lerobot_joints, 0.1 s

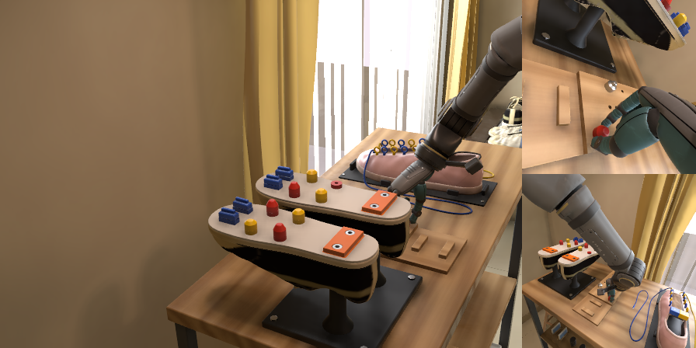R joints 16 41 -19 101 67 54 -125, 476 -138 31, 0 0 -100, 70 71 0, 8, tips 12 24 105, 13 53 106, 6 36 62. Torso joints 583. Base. Camera 142 851 612, 50 -76 -42, -85 -53 -6
{"j1.pos": 16.5, "j2.pos": 40.6, "j3.pos": -19.2, "j4.pos": 101.4, "j5.pos": 67.3, "j6.pos": 53.6, "j7.pos": -125.2, "grip.pos": 10, "thumb_x.pos": 12.5, "thumb_y.pos": 24.1, "thumb_z.pos": 104.9, "index_x.pos": 12.6, "index_y.pos": 53.0, "index_z.pos": 106.1, "middle_x.pos": 5.5, "middle_y.pos": 36.3, "middle_z.pos": 61.9, "t1.pos": 582.6, "forward.pos": 0.0, "left.pos": 0.0, "turn_left.pos": 0.0}

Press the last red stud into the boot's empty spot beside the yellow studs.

{"j1.pos": 16.5, "j2.pos": 40.7, "j3.pos": -19.2, "j4.pos": 101.4, "j5.pos": 67.3, "j6.pos": 53.6, "j7.pos": -125.2, "grip.pos": 0, "thumb_x.pos": 13.0, "thumb_y.pos": 29.1, "thumb_z.pos": 102.9, "index_x.pos": 13.7, "index_y.pos": 47.1, "index_z.pos": 103.6, "middle_x.pos": 5.5, "middle_y.pos": 36.3, "middle_z.pos": 62.1, "t1.pos": 582.6, "forward.pos": 0.0, "left.pos": -0.2, "turn_left.pos": 0.0}
